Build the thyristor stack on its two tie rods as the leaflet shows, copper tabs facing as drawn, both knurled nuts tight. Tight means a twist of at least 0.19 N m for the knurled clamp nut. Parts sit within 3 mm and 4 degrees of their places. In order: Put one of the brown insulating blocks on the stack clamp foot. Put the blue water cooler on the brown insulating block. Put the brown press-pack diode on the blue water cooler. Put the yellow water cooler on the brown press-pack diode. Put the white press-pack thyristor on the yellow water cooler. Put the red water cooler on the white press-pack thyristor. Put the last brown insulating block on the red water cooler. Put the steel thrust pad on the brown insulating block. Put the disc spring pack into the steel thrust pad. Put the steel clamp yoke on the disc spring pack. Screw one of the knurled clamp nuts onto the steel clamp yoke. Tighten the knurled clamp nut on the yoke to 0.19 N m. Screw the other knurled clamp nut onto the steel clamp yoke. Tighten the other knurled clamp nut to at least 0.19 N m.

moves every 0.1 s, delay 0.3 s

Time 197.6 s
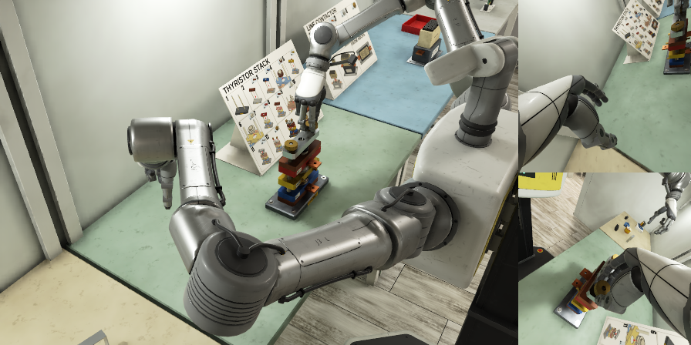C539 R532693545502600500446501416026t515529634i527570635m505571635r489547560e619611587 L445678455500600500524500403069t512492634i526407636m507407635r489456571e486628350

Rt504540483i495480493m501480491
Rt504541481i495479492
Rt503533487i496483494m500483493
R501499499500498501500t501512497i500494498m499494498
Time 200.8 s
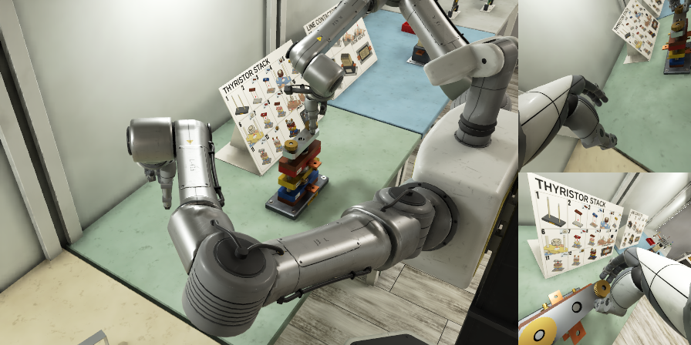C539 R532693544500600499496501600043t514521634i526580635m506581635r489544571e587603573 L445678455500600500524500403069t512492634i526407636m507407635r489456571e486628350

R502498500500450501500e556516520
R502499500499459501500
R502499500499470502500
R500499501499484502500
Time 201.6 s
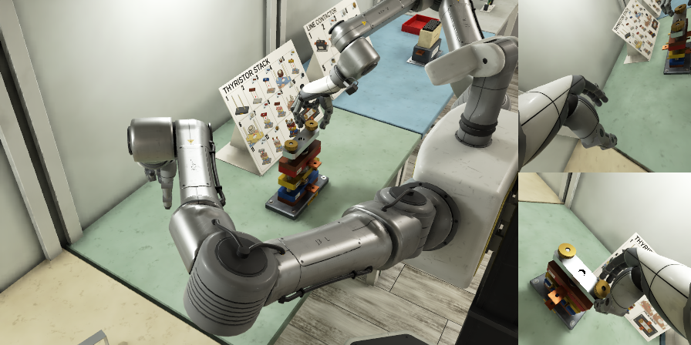C539 R532693545500600501404500528043t514521634i526580635m506581635r489544571e622613588 L445678456500600500524500403069t512492634i526407636m507407635r489456571e486628350

R502500500500503500500t501504500i500495500m500495500
R501500499500504500500
R501500499500504500500t501504500i500495500m501495500
R501500500500504500500t501504500i500495500m501495500
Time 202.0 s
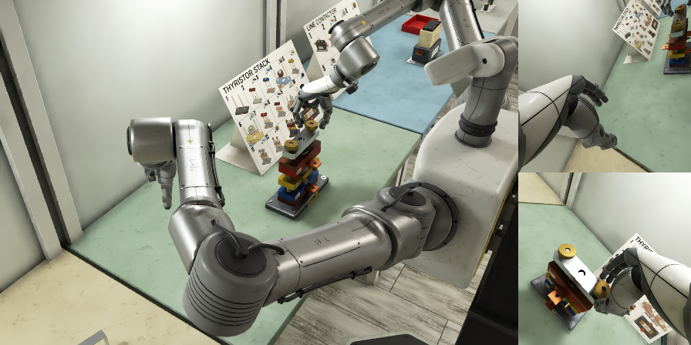C539 R532693545500600500404500528043t514521634i526580635m506580635r489544571e622613588 L445678455500600500524500403069t512492634i526407636m507407635r489456571e486628350

R502499500500504500500i500495500m500495500
R502499500500508500500t500499500i500495500m500494500e492494497
R501499500500513500500t500508498i499496499m499495498r500500499
R501499499500525500500t502526492i498488496m499488494r500500497
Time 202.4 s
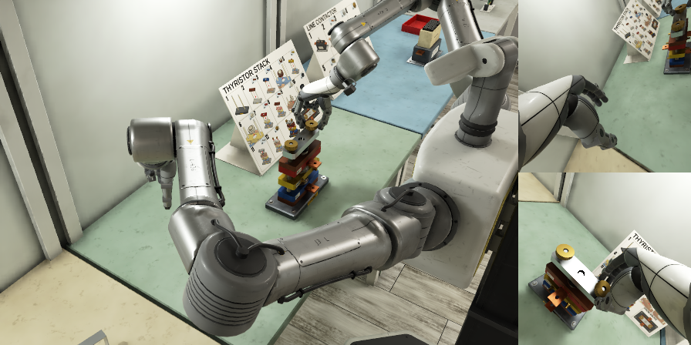C539 R532693545500600500406500534033t514526634i526574635m507574636r489544571e620613587 L445678455500600500524500403069t512492634i526407636m507407635r489456571e486628350

R502500499500538500500t505542483i497481493m499481491
R501499499500546500500t505543481i497478492m499479490r500500497e447485480
R501499499501549499500t505543481i497477492m499479491r500500497
R501499499501551499500t505542481r500500497
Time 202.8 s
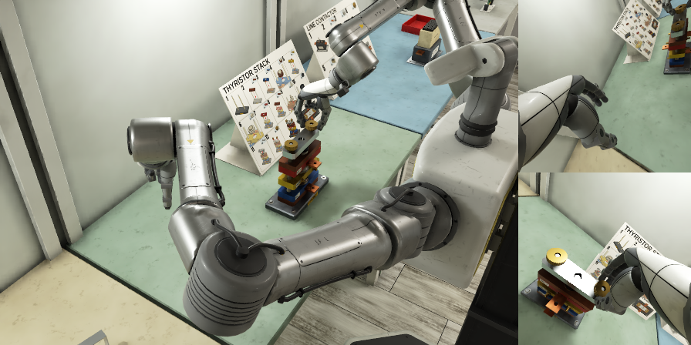C539 R532693545500600499416500554029t515527634i526572635m506572635r489544570e614610585 L445678456500600500524500403069t512492634i526407636m507407635r489456571e486628350

R501499499501551499500t505542481r500500497e453499478
R501499499501551499500t505542481m501479490r500501497
R502499500501551499500t504542481r500501497
R502499500500551500500t504542481r500501497
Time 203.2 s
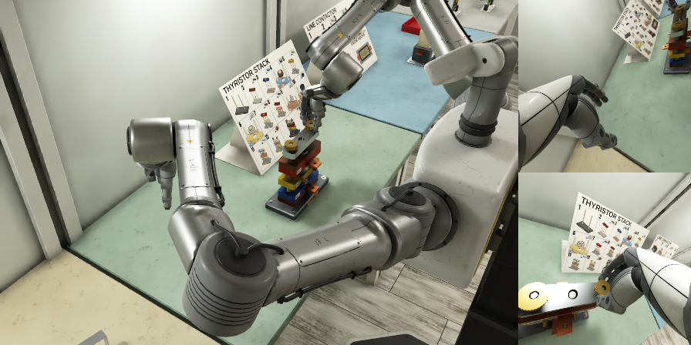C539 R532693545499600499473501596027t515529633i526572635m505571635r489544566e593606577 L445678455500600500524500403069t512492634i526407636m507407635r489456571e486628350

R502499499500550500500t504542481r500501497e481504490
R501499500500550500500t504542481e486499490
R501499500500551500500t504542481r500501499
R501499500499550500500t504542481e497511506
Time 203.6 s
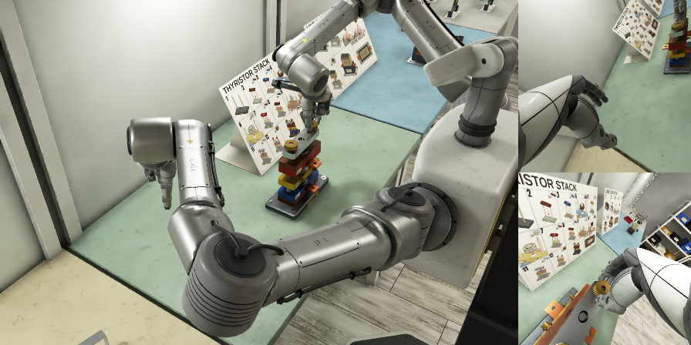C539 R532693545499600500548500588027t515529634i526572635m508572635r489545563e579609571 L445678455500600500524500403069t512492634i526407636m507407635r489456571e486628350

R502499500499550500500t504542481
R502499500499550500500t504542481
R502499500499550500500t504542481
R502499500500550501500t504542481
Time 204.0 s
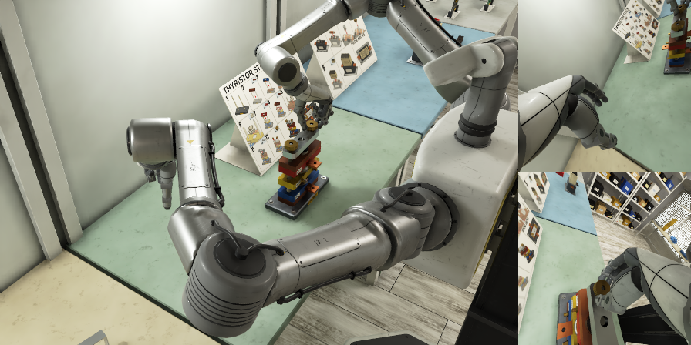C539 R532694545500600501596500529027t515529634i526572635m508572635r489546561e575610570 L445678455500600500524500403069t512492634i526407636m507407635r489456571e486628350

R502499500500550501500t504542481
R502499500499550501500t504542481
R502499500499550501500t504543481
R503498500499550501500t505543481e541499515
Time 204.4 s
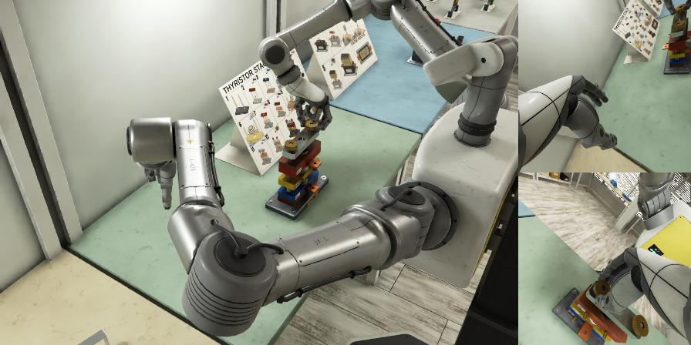C539 R532694545501600501589500454027t515529634i526572635m508572635r489546561e582614577 L445678456500600500524500403069t512492634i526407636m507407635r489456571e486628350

R503498499499550501500t505543481
R503499499500551502500t505543481
R503498499500550502500t505543481m498479491
R503498499500550502500t505543481
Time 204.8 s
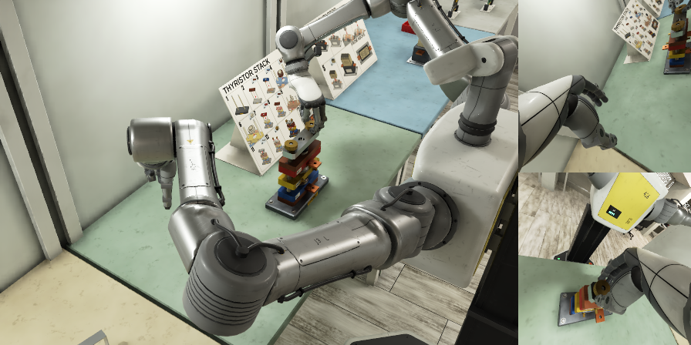C539 R532694545501600501533500405027t515529634i526572635m508571635r489546561e597615584 L445678456500600500524500403069t512492634i526407636m507407635r489456571e486628350

R502499499500548501500t505543481e538496502
R502498499499540502500t505543480e529500501
R502498499499529502500t505543480e519498499
R502498498500515501500t505543480
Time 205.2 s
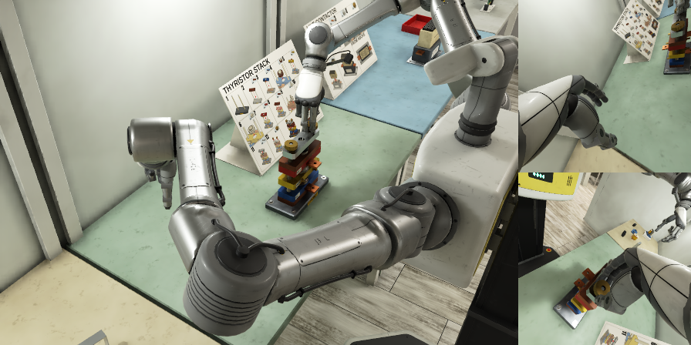C539 R532694545501600501457501410027t515529634i526571635m507571635r489546561e617612587 L445678456500600500524500403069t512492634i526407636m507407635r489456571e486628350

R502498498501504501500t504543480
Rt504543480
Rt504543480
Rt503533488i497483494m499484493
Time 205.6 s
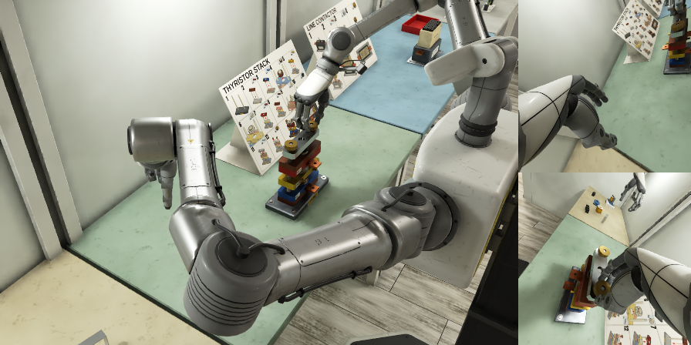C539 R532694545501600499422500438027t515529634i526572635m507571635r489546561e625610586 L445678456500600500524500403069t512492634i526407636m507407635r489456571e486628350

R502498498500498500500t501512497i499494498m500494498
R502498498501496500500t500499500i500501500m500501500
R502498498501495501500
R502498499500492501500i500501500
R502499500500481500500t500501500i500501500m500501500
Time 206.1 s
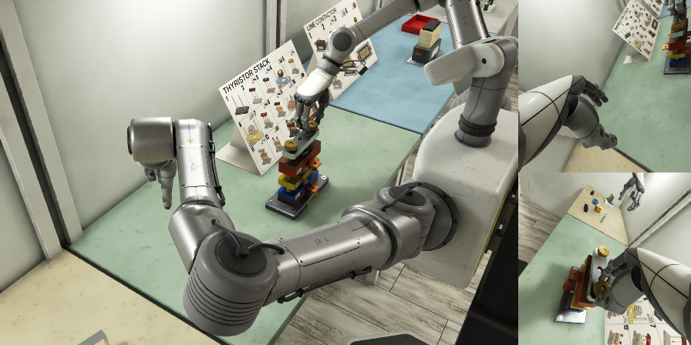C539 R532694545501600499422500438028t515528634i526572635m507572635r489546561e625610586 L445678456500600500524500403069t512492634i526407636m507407635r489456571e486628350

R501500500500468500500t500499500i500503500m500503500
R500500500500457500500t499494499i500506500m500506499r500499503
R501500500500450500500t499493499i500506500m500507499r500499506
R501500499500447500500t499495500m500504500r500499506
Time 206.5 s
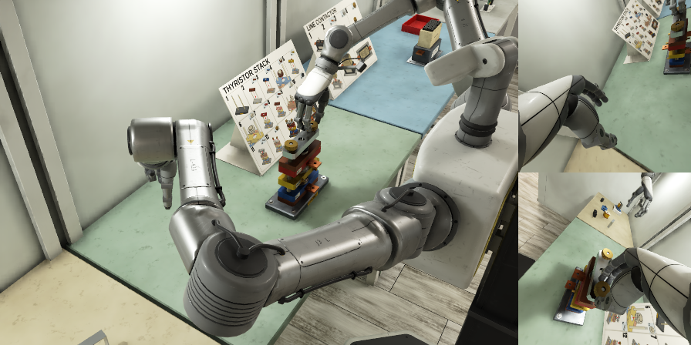C539 R532693545500600500433500426032t515526634i526574635m507574636r489546561e624614588 L446678455500600500524500403069t512492634i526407636m507407635r489456571e486628350

R500500498500446499500t500499501r500499506
R501500499501446499500t500501501r500499505
R501500499501446499500t500502500r500499504e449501484
R501500499501447499500
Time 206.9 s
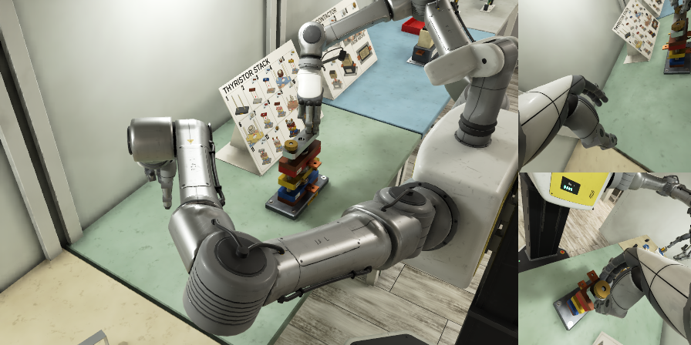C539 R532693545499600500498500400044t514520633i526580635m507581635r489545566e609621590 L445678456500600500524500403069t512492634i526407636m507407635r489456571e486628350

R501499499502447500500t500501500
R501499500502446500500
R501499500502446499500e470492480
R501499500502447499500e475479475
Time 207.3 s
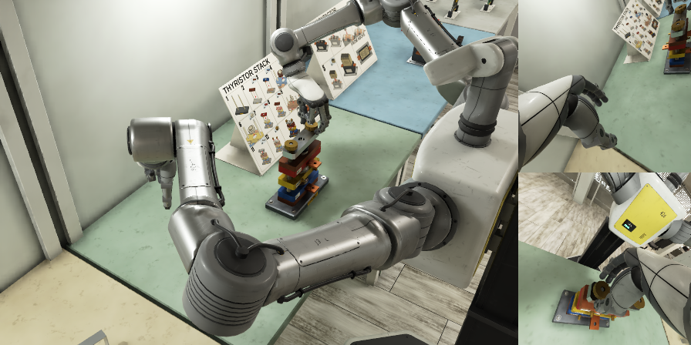C539 R532693545500600499571500430043t514521634i526580635m507580635r489544571e589623584 L445678455500600500524500403069t512492634i526407636m507407635r489456571e486628350

R501500500502447500500e483467472
R501499500501446500500e491470477
R502498500501446500500
R502499501501447501500
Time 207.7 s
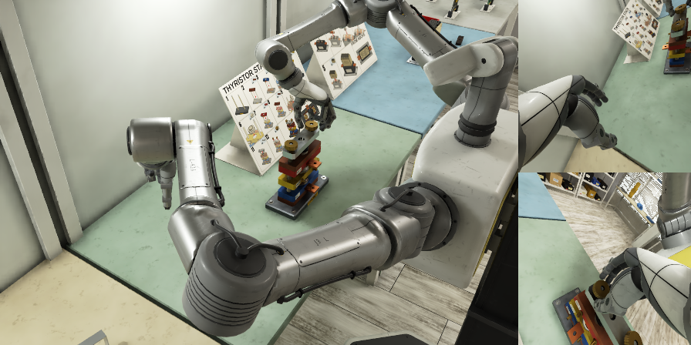C539 R532693545500600499600500504043t514521634i526580635m507580635r489544571e577618576 L445678455500600500524500403069t512492634i526407636m507407635r489456571e486628350

R501499502501446501500e511486498
R501499501501446501500
R501498500501446501500
R502499500501447501500
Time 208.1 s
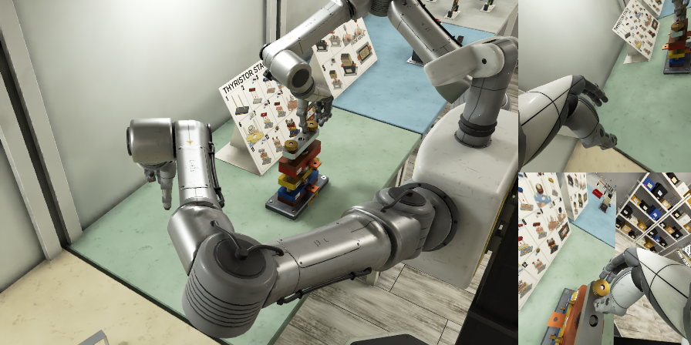C539 R532693544500600499566501575043t514521634i526580635m507580635r489544571e577609570 L445678455500600500524500403069t512492634i526407636m507407635r489456571e486628350

R501499500500447501500
R501499500500446501500
R502498501500446501500
R502498500499447502500
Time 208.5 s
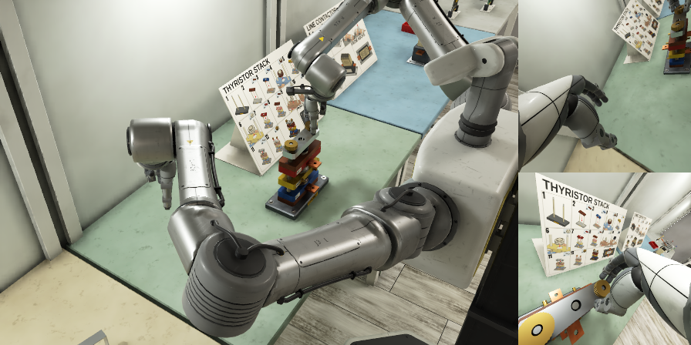C539 R532694545501600500491501600043t514521634i526580635m507580635r489544571e588605574 L445678455500600500524500403069t512492634i526407636m507407635r489456571e486628350

R502499500499448502500e558518519
R502499501500457502500
R501499500499470502500
R500499500499484501500
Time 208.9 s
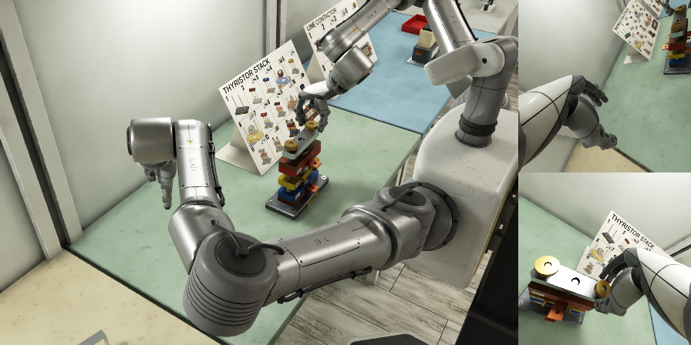C539 R532693544502600500422501562043t514521634i526580635m507580635r489544571e610610585 L445678455500600500524500403069t512492634i526407636m507407635r489456571e486628350

R501499500499494501500
hold
hold
R501500499499502500500t500502500i500498500m500498500
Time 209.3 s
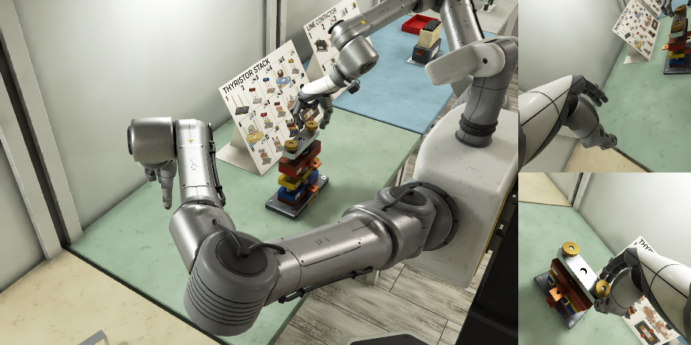C539 R532693545501600501402501519043t514521634i526580635m507580635r489544571e623615588 L445678456500600500524500403069t512492634i526407636m507407635r489456571e486628350

R501500500500504500500t501505500i500495500m500495500
R501500500500504500500m500495500
R501500499500504501500t501504500i500495500m500495500
R501499499500504501500t501504500i500495500m500495500
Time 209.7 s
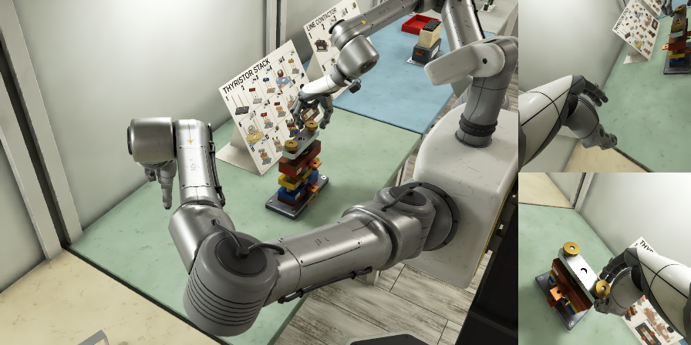C539 R532693545500600500402500519042t514522634i526580635m507580635r489544571e624615589 L445678455500600500524500403069t512492634i526407636m507407635r489456571e486628350

R501499500500504500500t501504500i500495500m500495500
R501499500500508500500t500499500i500495500m500499500
R501499500500514500500t501509498i499496499m499495498
R502500500500525500500t503527491i498488496m499487494r500500497e474489492
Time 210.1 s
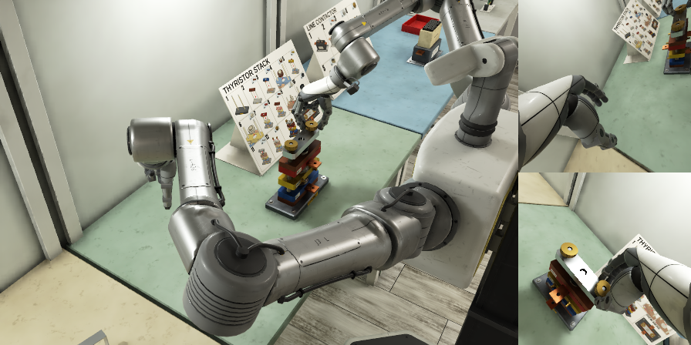C539 R532694545500600500403500526032t515526634i526574635m507575636r489544571e623614588 L445678456500600500524500403069t512492634i526407636m507407635r489456571e486628350

R502500500500537500500t504534488i497485495m499484493
R501499499501546499500t504534487i497483494m499483493r500500497
R501499499501551499500t504536485i497481493m499481492r500500497e440487477
R501499500501553499500t504540482i497479492m499480491r500500497
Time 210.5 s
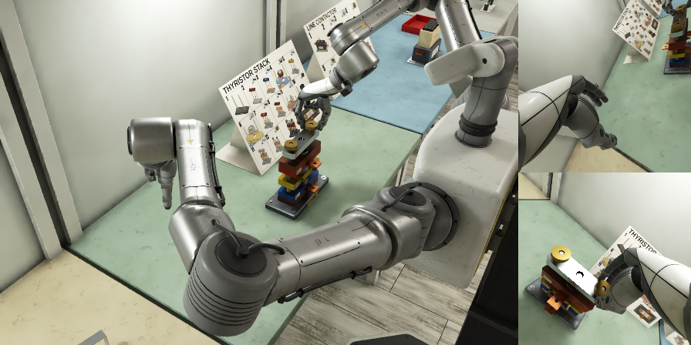C539 R532694545500600499412500547028t515528634i526572636m507573635r489544571e617612586 L445678456500600500524500403069t512492634i526407636m507407635r489456571e486628350

R501499500501553499500t505542481i497478492m500479491r500500497
R502499500501553499500t505542481r500500497e456502480
R502499500500553499500t505542481r500501497
R502499500500552499500t505542481r500501497e472506487
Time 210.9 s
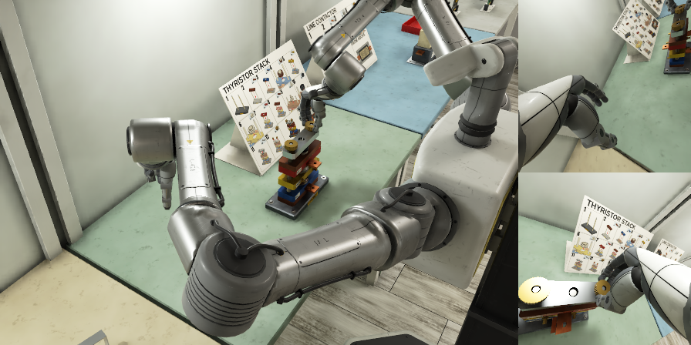C539 R532694545499600499467501594026t515529634i526571635m506572635r489544566e594607578 L445678455500600500524500403069t512492634i526407636m507407635r489456571e486628350

R502499500500552499500t505542481e478500486
R502499499500552500500t505542481r500501498
R502499499500552500500t505542481e491510501
R503499500500552500500t504541481r499501499
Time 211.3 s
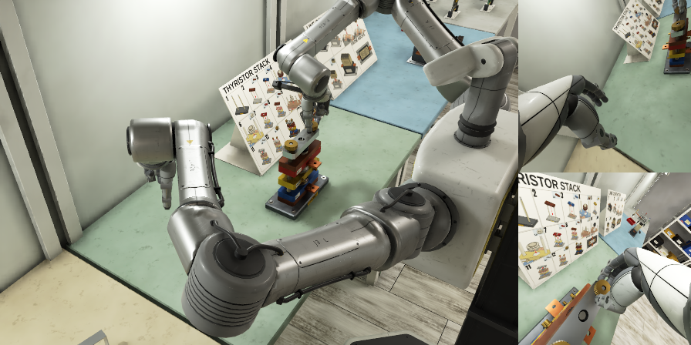C539 R532694545500600500546500589026t515529634i527571635m507572635r489545563e579608571 L445678456500600500524500403069t512492634i526407636m507407635r489456571e486628350

R503499499500552500500t504541481m499479490r499501499
R503499499499552501500t505542481i495478492e510512514
R503499499499552501500t504542481
R503499499499552501500t505542481
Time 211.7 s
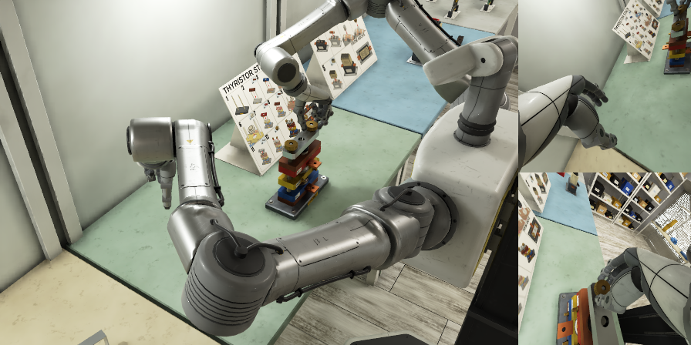C539 R532694545500600501596500529026t515530634i527571635m507572635r489546561e575611571 L445678456500600500524500403069t512492634i526407636m507407635r489456571e486628350

R502498499499552501500t505542480m499480491
R502499498499552501500t505542480
R502499498499552501500t504542481
R502498499499552501500t505543480
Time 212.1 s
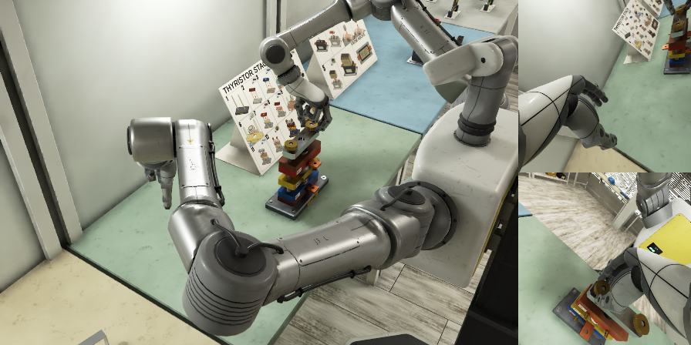C539 R532694545500600501588500452026t515529634i527571635m507572635r488546560e582615578 L445678456500600500524500403069t512492634i526407636m507407635r489456571e486628350

R502498498499552501500t504543480
R502498498500552502500t504542480e547494508
R501498499500551502500t504543480
R501498499500542502500t504543480
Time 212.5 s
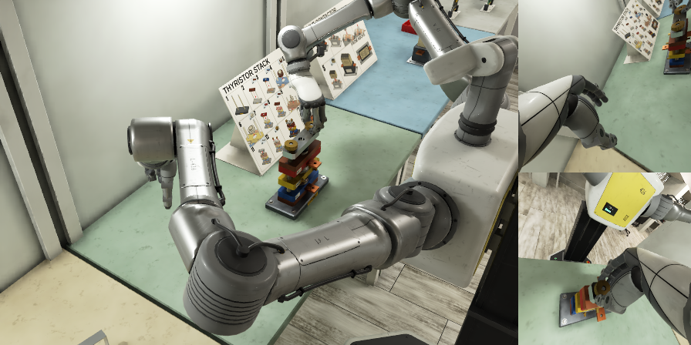C539 R532694545501600501527500404026t515529634i526571635m506572635r488546560e599616585 L445678456500600500524500403069t512492634i526407636m507407635r489456571e486628350

R501498499500531502500t505544480
R498498500500517502500t504542480i496481492m499478490
Rt504543480i496483493
Rt504543480
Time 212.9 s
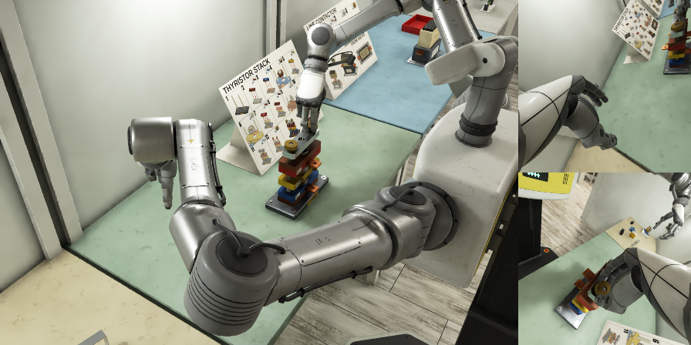C539 R533694545502600500457501410026t515529634i527569635m507573635r488546560e617613587 L446678455500600500524500403069t512492634i526407636m507407635r489456571e486628350

Rt504543480
Rt503533487i498487495m499483493
R498497501t501512497i499495499m499494498
Rt500499500i501500500m499500500
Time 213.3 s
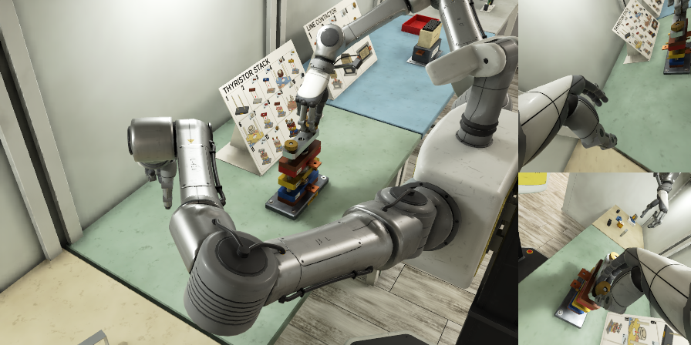C539 R533694544501600499444500417026t515529634i526568635m508574635r488546560e620612587 L446678456500600500524500403069t512492634i526407636m507407635r489456571e486628351

Ri500501500m499500500
R499496500m500501500
R501493500t500500499i499500500
R502487500t500499500i499502500m500504500
R502478500t499494500i499506500m500506500r500499503
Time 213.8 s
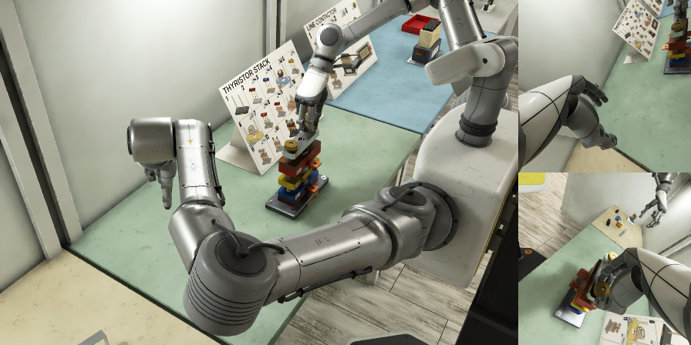C539 R532693545501600500444500417031t514526634i527571635m507574636r488546560e620611587 L445678456500600500524500403069t512492634i526407636m507407635r489456571e486628350

R505471503500500500500t499492500i499511500m500509500r500499506
R512469511t499491500i500512500m500510500
R521470521t499491500i500512500m499511500r501499506e529506502
R531473531t498490500i500511500m499511500r501499505
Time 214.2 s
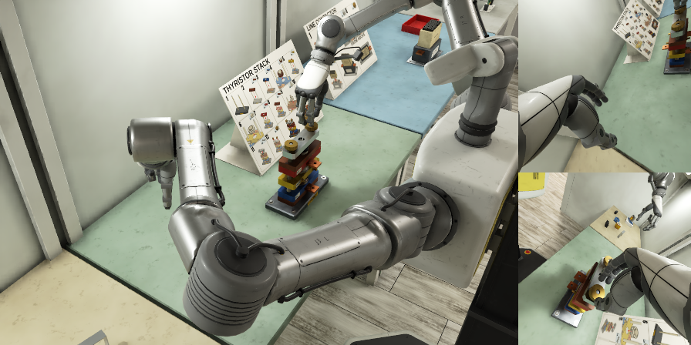C539 R532686545500600500444500417038t514523634i526575635m508579636r488546561e622609586 L445678456500600500524500403069t512492634i526407636m507407635r489456571e486628350

R537476538t499492500i500509500r501499505
R540480541r500499503
R541484542m500500499
R541488541m500499500
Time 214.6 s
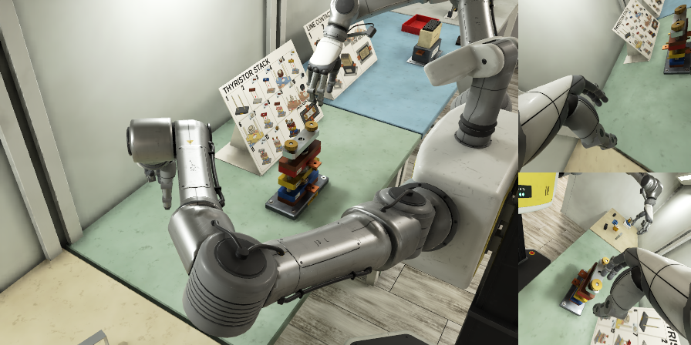C539 R542674556500600500443500418064t512511634i526590635m507593636r489544569e636610585 L445678455500600500524500403069t512492634i526407636m507407635r489456571e486628350

R539492540
R534496535
R527499527
R518502518
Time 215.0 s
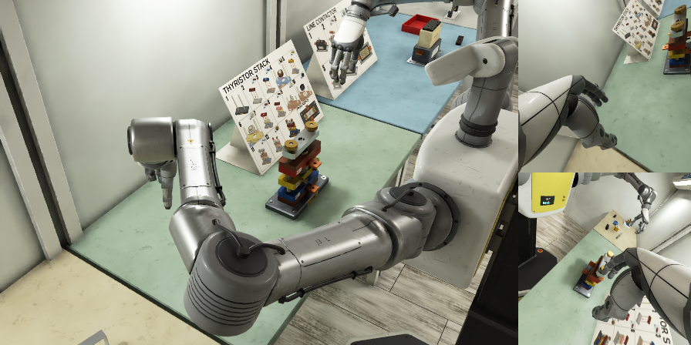C539 R560667574499600500443499418069t512508634i526594635m507594635r489543571e654616584 L445678456500600500524500403069t512492634i526407636m507407635r489456571e486628350

R511504510
R505503504
hold
hold
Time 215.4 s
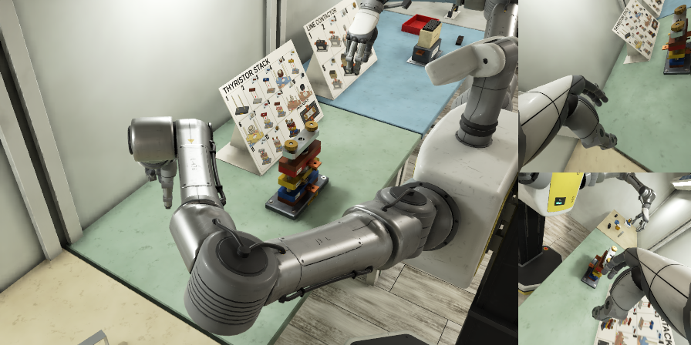C539 R570667584500600499444499417069t512508634i526594635m507594636r489543571e662621583 L446678456500600500524500403069t512492634i526407636m507407635r489456571e486628350

hold
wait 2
R500499498
hold
hold
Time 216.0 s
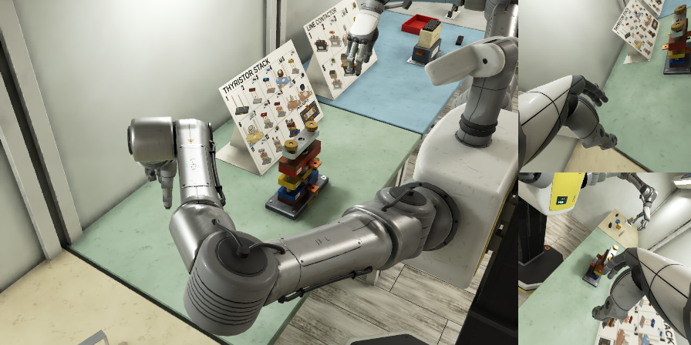C539 R570668585500600500444500417069t512508634i526594635m507594636r489543571e662621583 L445678456500600500524500403069t512492634i526407636m507407635r489456571e486628350

hold
hold
hold
hold
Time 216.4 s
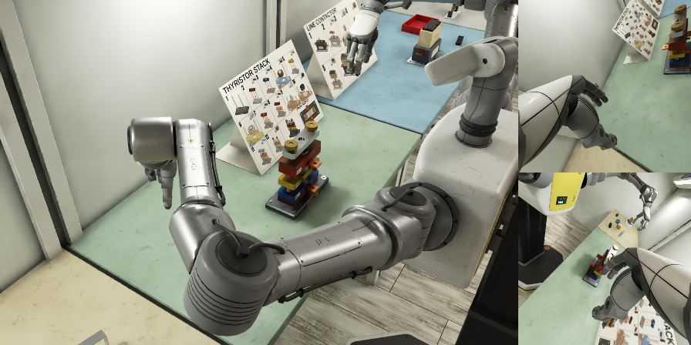C539 R570668585500600500444500417069t512508634i526594635m507594636r489543571e662621583 L445678456500600500524500403069t512492634i526407636m507407635r489456571e486628350

hold
hold
hold
hold
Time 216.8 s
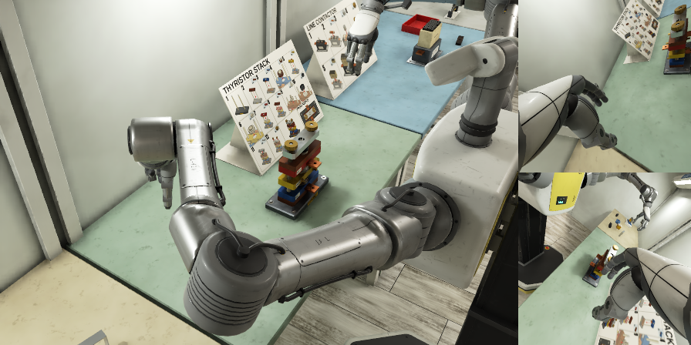C539 R570668585500600500444500417069t512508634i526594635m507594636r489543571e662621583 L445678456500600500524500403069t512492634i526407636m507407635r489456571e486628350

hold
hold
hold
hold
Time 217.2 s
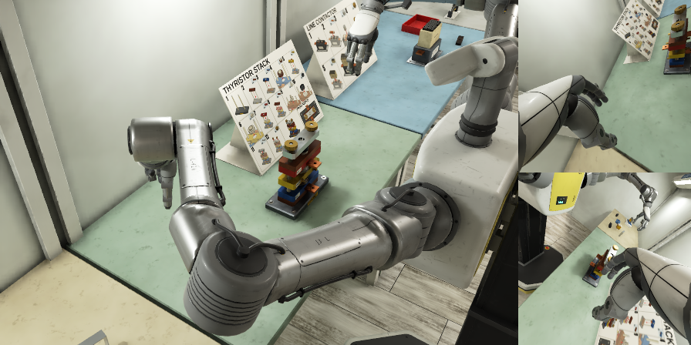C539 R570668585500600500444500417069t512508634i526594635m507594636r489543571e662621583 L445678456500600500524500403069t512492634i526407636m507407635r489456571e486628350

done
